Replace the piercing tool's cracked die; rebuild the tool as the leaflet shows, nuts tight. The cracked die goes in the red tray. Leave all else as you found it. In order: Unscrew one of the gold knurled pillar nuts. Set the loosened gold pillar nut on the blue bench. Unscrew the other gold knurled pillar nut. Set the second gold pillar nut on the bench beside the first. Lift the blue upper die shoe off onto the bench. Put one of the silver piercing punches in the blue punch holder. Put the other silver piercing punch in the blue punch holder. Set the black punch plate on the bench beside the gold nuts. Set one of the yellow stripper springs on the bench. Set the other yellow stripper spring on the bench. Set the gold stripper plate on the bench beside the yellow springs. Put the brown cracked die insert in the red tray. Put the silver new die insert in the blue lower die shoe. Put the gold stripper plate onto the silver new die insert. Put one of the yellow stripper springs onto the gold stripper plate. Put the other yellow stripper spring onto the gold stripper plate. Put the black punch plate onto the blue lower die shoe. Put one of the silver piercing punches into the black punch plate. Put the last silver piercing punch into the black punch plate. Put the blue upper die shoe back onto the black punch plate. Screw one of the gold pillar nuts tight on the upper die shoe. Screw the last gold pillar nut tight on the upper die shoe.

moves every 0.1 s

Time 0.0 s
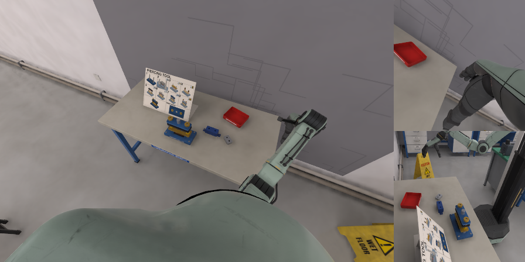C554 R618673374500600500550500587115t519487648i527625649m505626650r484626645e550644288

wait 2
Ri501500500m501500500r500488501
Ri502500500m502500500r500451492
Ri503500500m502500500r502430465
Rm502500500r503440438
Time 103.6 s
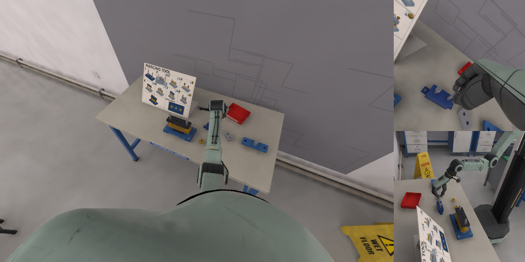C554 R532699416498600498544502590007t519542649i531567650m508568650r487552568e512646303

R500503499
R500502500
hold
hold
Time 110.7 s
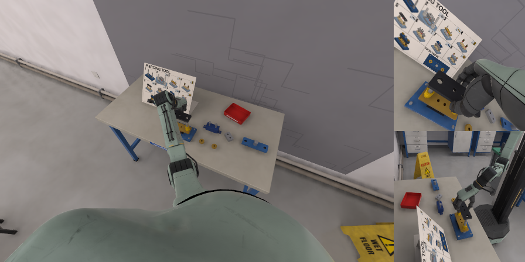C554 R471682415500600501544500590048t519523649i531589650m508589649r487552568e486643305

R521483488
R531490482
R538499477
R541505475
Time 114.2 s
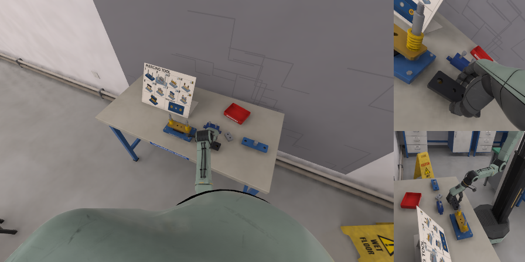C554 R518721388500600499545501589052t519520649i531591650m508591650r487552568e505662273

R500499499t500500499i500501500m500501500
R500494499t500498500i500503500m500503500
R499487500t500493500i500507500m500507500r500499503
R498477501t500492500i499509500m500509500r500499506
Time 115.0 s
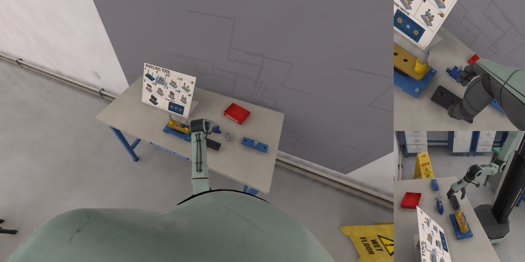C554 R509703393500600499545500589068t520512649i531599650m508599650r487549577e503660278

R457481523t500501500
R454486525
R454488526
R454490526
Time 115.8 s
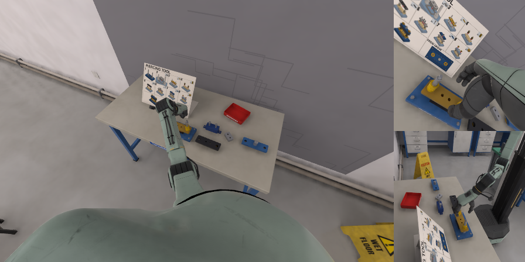C554 R468693416500600499544501590067t520513649i531599650m508599650r487548579e486645304

R461500522
R470509516501499500500
R480516511
R490522505
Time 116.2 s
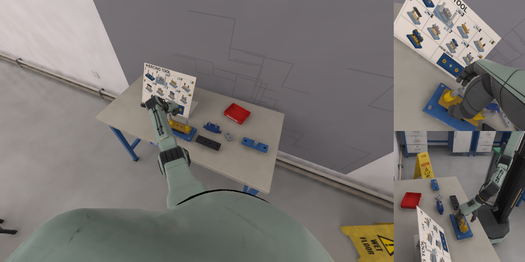C554 R457697422501600499544501590067t520513649i531599650m508599650r487548579e478634313

R497524502
R501520500
R501513500
hold
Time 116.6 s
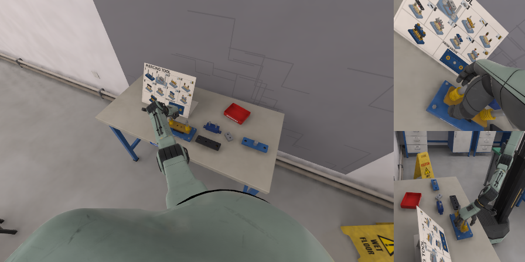C554 R456706422500600500543500590067t520513649i531599650m508599650r487548579e477632314

R501502500
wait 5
R500500500
hold
hold
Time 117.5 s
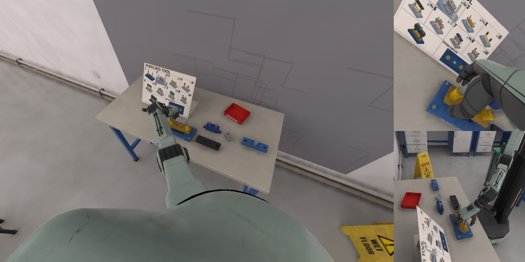C554 R456706423500600500543500590067t520513649i531599650m508599650r487548579e477632314

Rt500502500i500498500m500498500
Rt500505500i500495500m500495500
Rt500505500i500495500
Rt500505500i500495500m500495500
Rt500504500i500495500m500495500
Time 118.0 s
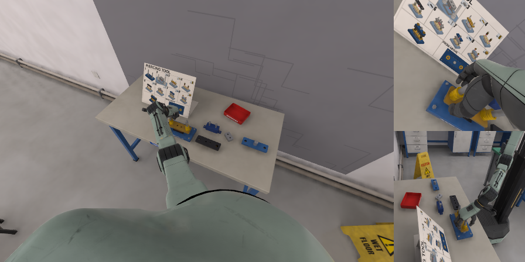C554 R456706423500600500543500590057t520518649i531594650m508594650r487548579e477632314

Rt500504500i500495500m500495500
Rt500504500i500495500m500495500
Rt500504500i500495500m500495500
Rt500504500i500495500m500495500
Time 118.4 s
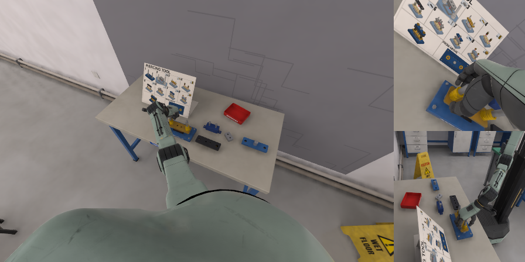C554 R456706423500600500543500590047t520522649i531588650m508588650r487548579e477632314

Rt500504500i500495500m500495500
Rt500504500i500495500m500495500
Rt499504500i500495500m500495500
Rt499504500i500495500m500495500
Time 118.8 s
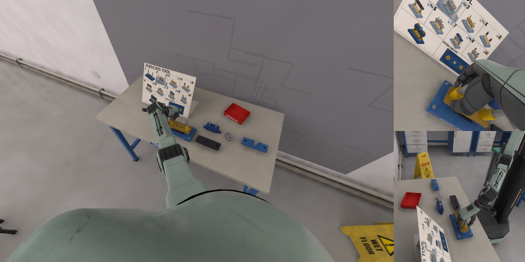C554 R456706423500600500543500590035t520527649i531581650m508581650r487548579e477632314

Rt500504500i500495500m500495500
Rt500504500i500494500m500495500
Rt500505500i500494500m500495500
Rt500505500i500494500m500495500
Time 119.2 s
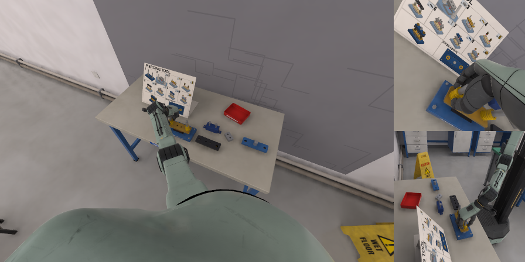C554 R456706423500600500543500590024t519532649i531575650m508576650r487548579e477632314

Rt500505500i500499500m500501500
Rt500503499i499497499m500498499
Rt501511497i499493497m500494497r500500498
Rt502517495i498489496m500490496r500500496
Rt501517495
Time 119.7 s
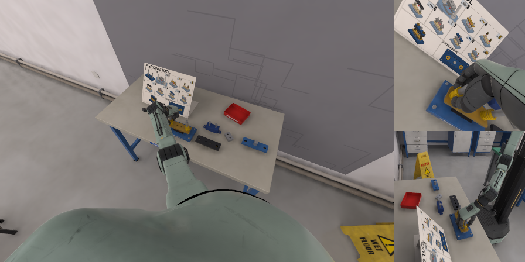C554 R456706423500600500543500590019t520535648i531573650m508574650r487549578e477632314

Rr500500496
Rt501517495r500500497
Rm499491496r500500497
R500497500t502518495i498490497m499490496r500501497
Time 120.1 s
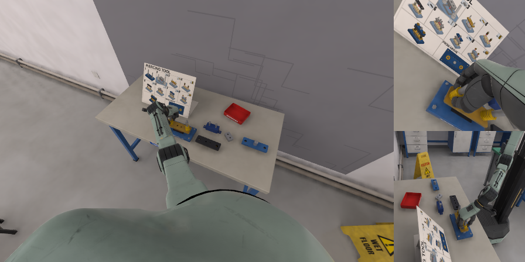C554 R456706423500600500543500590019t520535648i531573650m508574650r487549573e477632314

R500491500r500501497
R500482499r500501497
R500473499
R500468500r500501498
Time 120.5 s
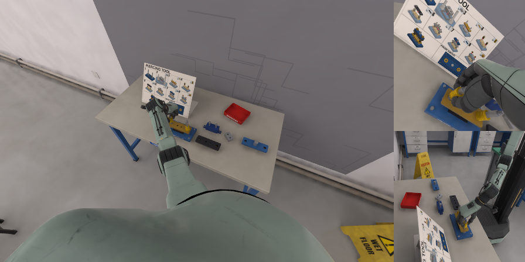C554 R456701423500600500543500590019t520536648i531573650m508574649r487550570e477634313

R500466500
R500465500
R500464500t501518494r500501499
R502465499
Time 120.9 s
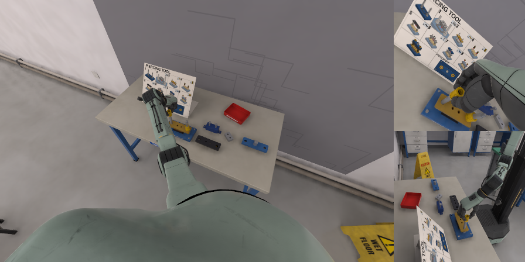C554 R456683423500600500543500590019t520535648i531573650m508574649r487551568e477634313

R505466497
R513471494
R522480489
R532492483
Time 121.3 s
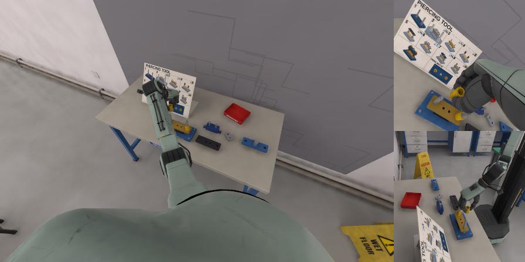C554 R460672421500600501543499590019t520535648i531573650m508574649r487551568e480636312

R540502479
R543511477
R545516477
R544519478
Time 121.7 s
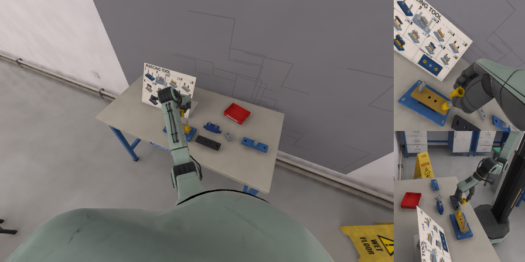C554 R480674410500600500543500590019t520535648i531573650m508574649r487551568e490647302

R543521478
R542523477
R542523478
R542522478
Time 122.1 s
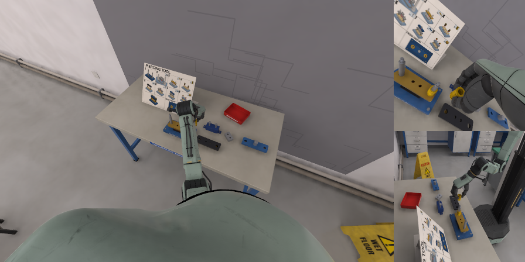C554 R498684400500600500543500590019t520535648i531573650m508574649r487551568e499655290

R542522478
R542522478
R542522478
R542522478t500518495
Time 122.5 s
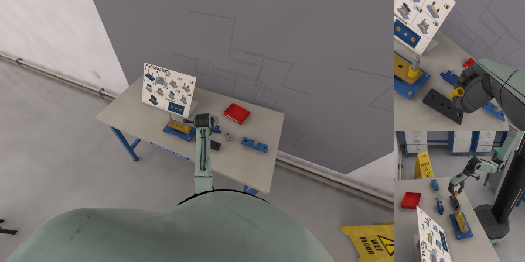C554 R517694390500600500543500590019t520535648i531573650m508574649r487551568e505660278

R542522477
R542522477
R542522478
R540521479
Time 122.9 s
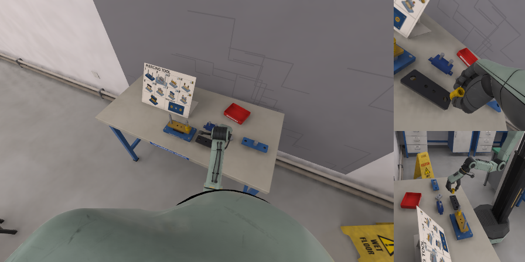C554 R534703381500600500543500590019t519535648i531572650m508574649r487551568e509663268

R537519480
R531517483
R524516487
R516514492
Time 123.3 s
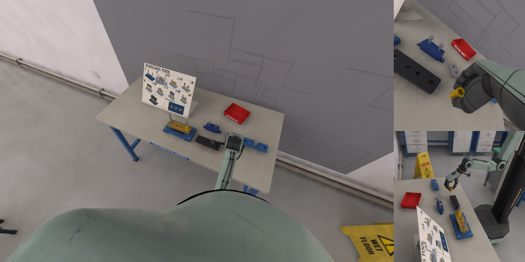C554 R550712372500600500543500590019t519535648i531572650m508574649r487551568e511664263

R508511496
R503507498
hold
hold
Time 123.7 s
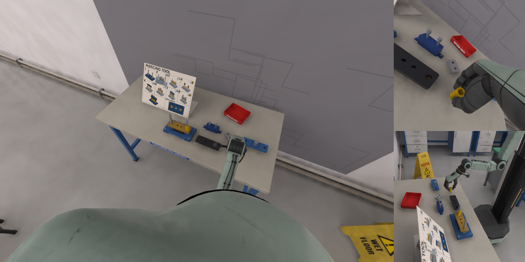C554 R552716371500600500543500590019t519535648i531572650m508574649r487551568e512665262

R500500500
hold
R500502500
R499504501
R499507501501500500500
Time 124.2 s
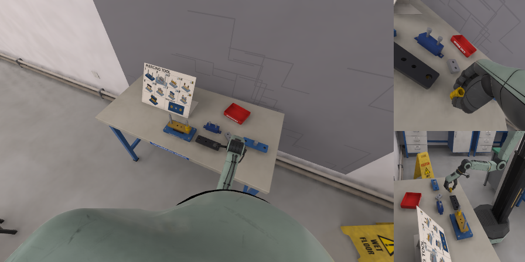C554 R552717371500600500543500590019t519535648i531572650m508574649r487551568e511665262

R500510501
R500510500
R500507500
R500504500
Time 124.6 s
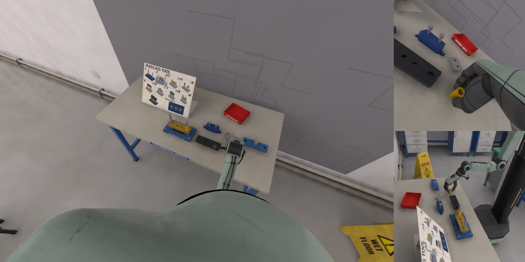C554 R552721371500600501543499590019t519535648i531572650m508574649r487551568e511665261

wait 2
Rt501509498i499495499m500495499
Rt500499500i500499500m500499500
Ri500501500m500501500
hold
Rt500500499i500501500m500501500
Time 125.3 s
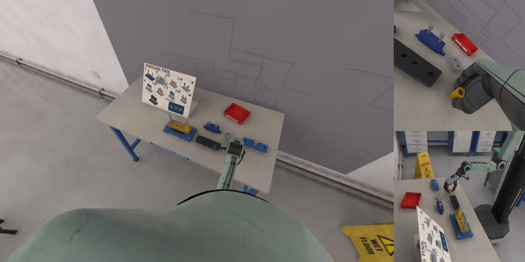C554 R552721371500600501543499590022t518533648i531573650m508576650r487551568e511665261

R500500499t500499500i500501500m500501500
R500495499t500495500i500506500m500505500r500500501
R500488500t501491500i500514499m500511499r500498505
R500477501i500512500m500510500r500499506
